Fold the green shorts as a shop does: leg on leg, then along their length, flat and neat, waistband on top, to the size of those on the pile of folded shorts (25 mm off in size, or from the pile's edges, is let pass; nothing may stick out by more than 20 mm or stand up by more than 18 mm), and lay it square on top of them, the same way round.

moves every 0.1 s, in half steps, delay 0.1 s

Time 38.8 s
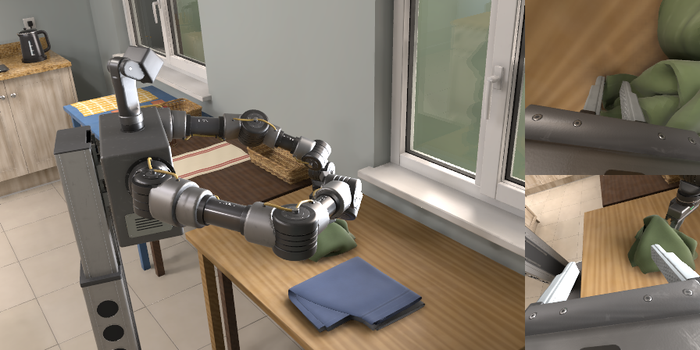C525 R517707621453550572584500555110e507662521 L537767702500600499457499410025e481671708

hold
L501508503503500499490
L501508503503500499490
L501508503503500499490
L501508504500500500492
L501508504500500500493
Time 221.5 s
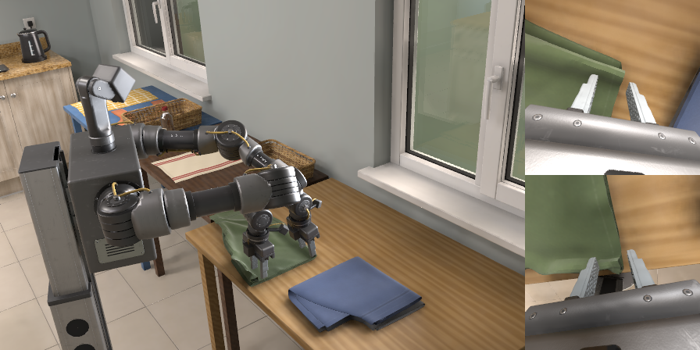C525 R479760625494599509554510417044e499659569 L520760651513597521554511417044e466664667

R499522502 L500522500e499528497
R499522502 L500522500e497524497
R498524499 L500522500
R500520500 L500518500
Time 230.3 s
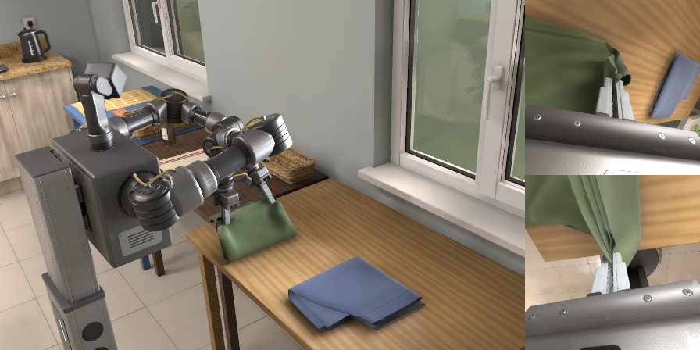C525 R453736665495600507558509419005e497644622 L492736693544586475552453428004e410656738

R522500470500512500500 L532500454498510499500 B500500525
R522500468500512500500 L532500452498510499500 B500500524
R521500467500510500500 L532500452500510500500 B500500524
R522498468500510500500 L532500452500512500500e540492459 B500500525
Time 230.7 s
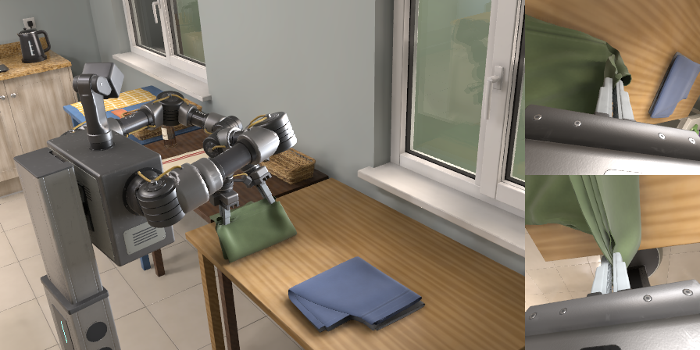C525 R453737665495600507558509419005e501644625 L492736693544586475552453429004e407657734

R522498470500510500500 L532498454501510498500e538492461 B500500524
R520500469498510499500 L531498456501510498500e535496464 B500500524
R519500471498510499500 L529500455500510500500e535504464 B500500523
R521498472500510500500 L530498458500510500500 B500500523
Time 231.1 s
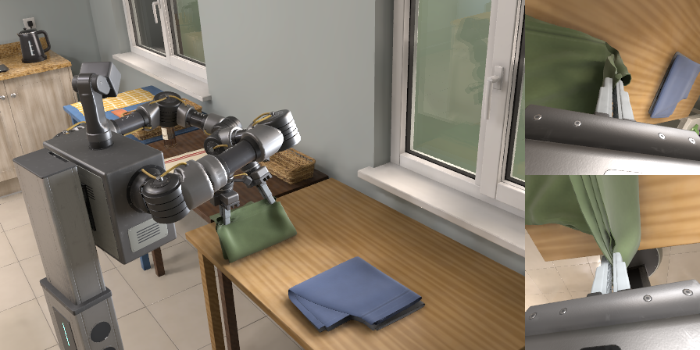C525 R453737665495600507558508419005e503644629 L492736693544586475552453428004e406656729

R521498472500510500500 L530498458500510500500 B500500521
R519502471500510500500 L528502457500510500500 B500500520
R519500473500510500500 L528500457500510500500 B500500519
R519500473500510500500e518494475 L527500461501510498500 B500500519
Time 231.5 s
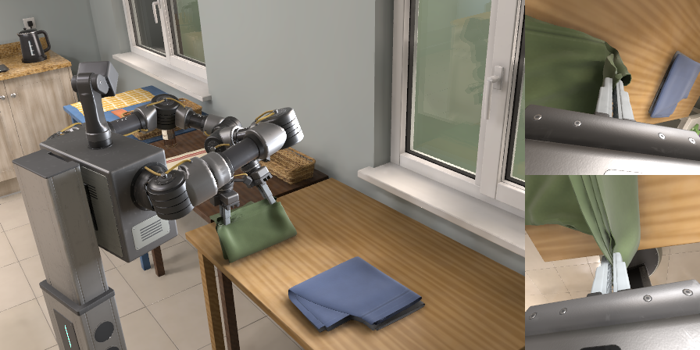C525 R453736665495600507558509419005e506644632 L493736692543587475552453428004e405657724

R516500474500508500500 L524498464501508498500 B500500518
R515498476500508500500 L523498466500508500500 B500500518
R515498478500508500500 L523498466498508499500 B500500516
R516500478500508500500 L522500468498508499500 B500500515
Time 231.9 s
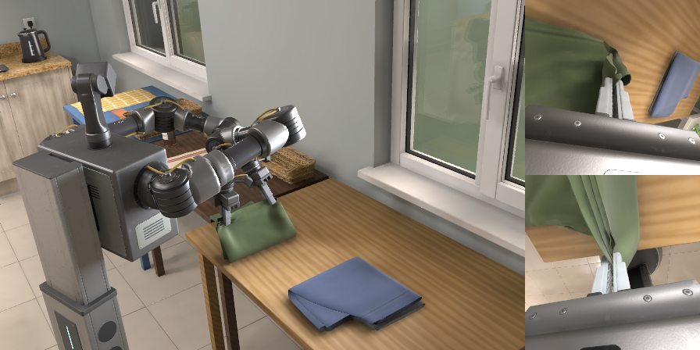C525 R453736664495600507557509419005e507643635 L493736691543587475551453428004e404657721

R515500478500506500500 L522500470500506500500 B500500514
R511500481500506500500 L519500471500506500500 B500500513
R511498483500506500500 L518500475501506498500 B500500511
R511500483500506500500 L515500476501506498500 B500500509
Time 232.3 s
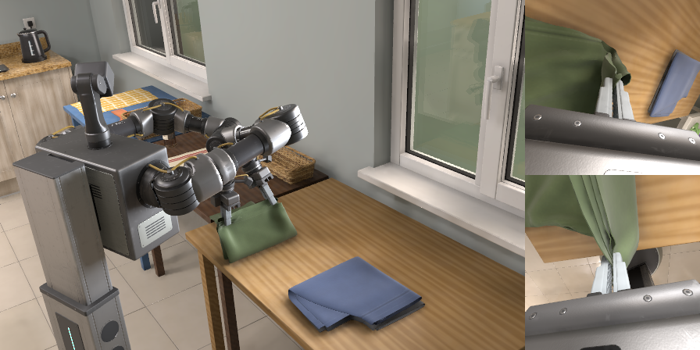C525 R454736664495600508557509418005e508643637 L494736691543586474551453428004e404658717

R510500484 L515498478500506500500 B500500508
R509500486500504500500 L514498480 B500500507
R508500490 L512498485500504500500 B500500507
R505498491500504500500 L509500486 B500500505
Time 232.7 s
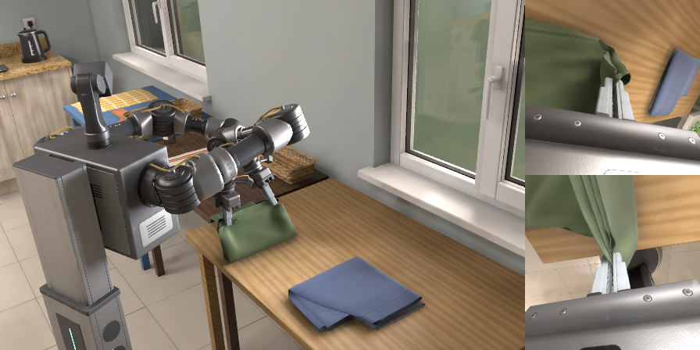C525 R454736663495600508556509418005e510643637 L494736689543586474550453427004e404658714

R505498493 L506500489 B500500503
R505500493500502500500 L506500489500502500500
R505500493 L506498489
R502500494500502500500 L505498491500502500500
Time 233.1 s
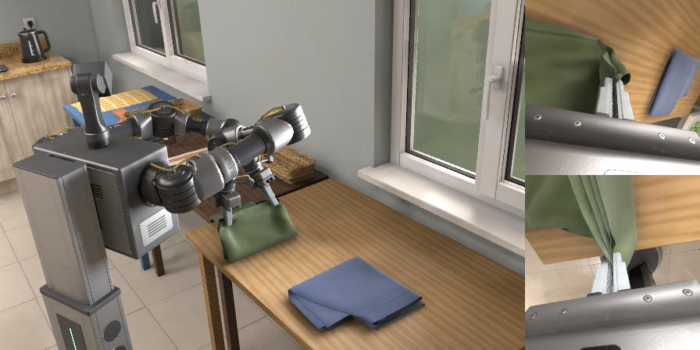C525 R455736662495600508555509417005e511644637 L495736688543586473549453426004e405658711

hold
R499500497 L501500498
L500500500
hold
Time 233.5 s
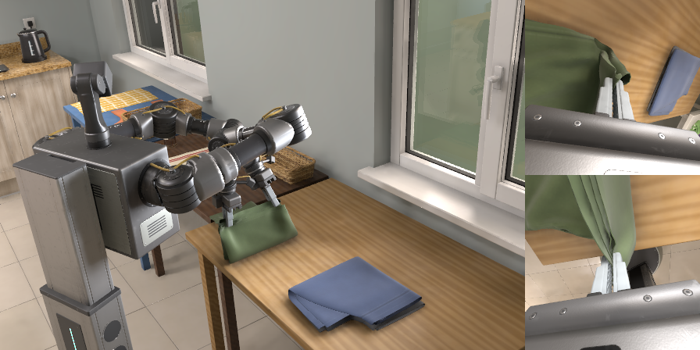C525 R455736661496600508555509417005e511643637 L496736687543586473549453426004e405658711

hold
hold
hold
R493504508498500499500 L493504508
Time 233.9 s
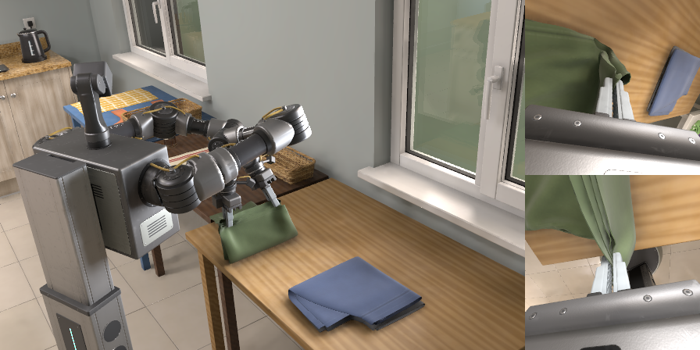C525 R456737661496600508555509417005e511644637 L496736687542586473549453426004e406658711

R487508519495500496500 L487508519498500499500
R478514530491500495500 L479516533
R472520541489500494500 L474520542496502499500
R468524546488500493500 L468526546
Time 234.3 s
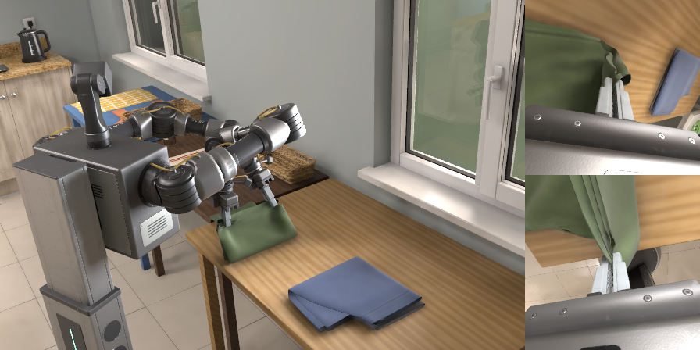C525 R452739666498600503555503416005e505645645 L493738692543586472548452427004e402660715

R469528548486500491500 L468528546496502499500
R468528546486500491500e430508564 L470530547
R468530546488500491500e425494560 L471530545496500501500
R470530547488500491500e424500555 L469532544496500501500
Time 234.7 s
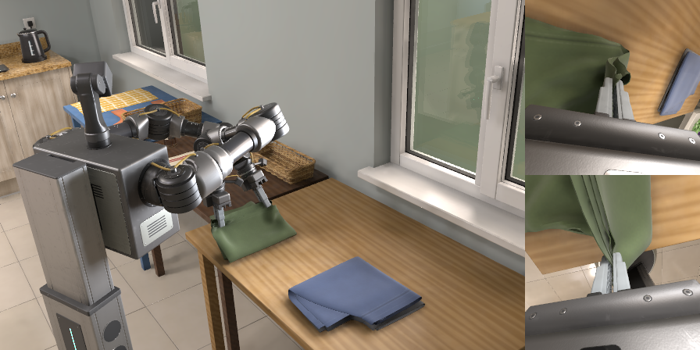C525 R446745675504600493554492416005e491647657 L487744701543585470548451427004e397664721

R471532545488500491500e431514549 L471532545496500499500
R472536543489500494500e435526542 L472536543
R472538541490500492500 L474538542496502499500
R473538539490500492500 L474538542
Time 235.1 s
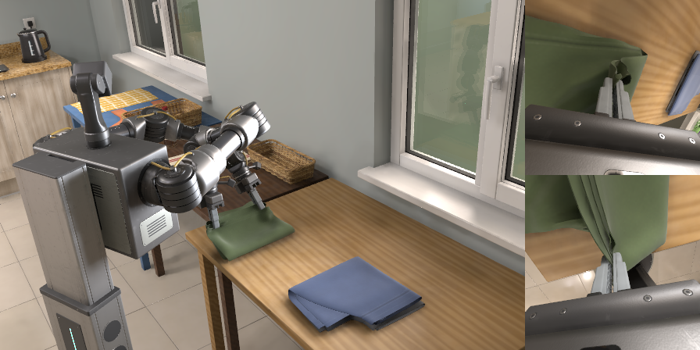C525 R441752684509599485554483417005e477651666 L481751710543584468547449428004e392669726

R474536537492500493500 L475534538496502499500
R478530530493500495500 L478530530498500499500
R486524520495500496500 L484522522
R494512511 L494512511
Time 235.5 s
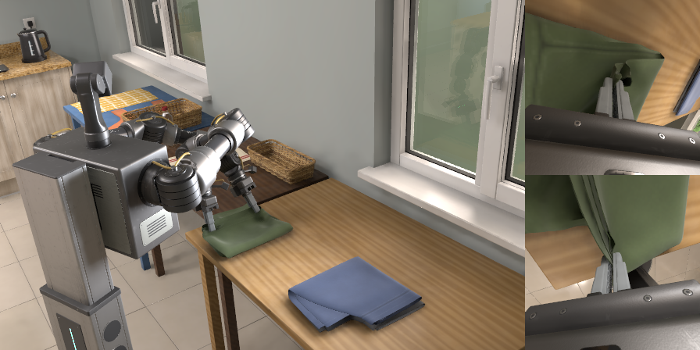C525 R437758690513597480553477419005e468656671 L477757716543584466546447429004e389672727

L499504504
R500500500
hold
hold
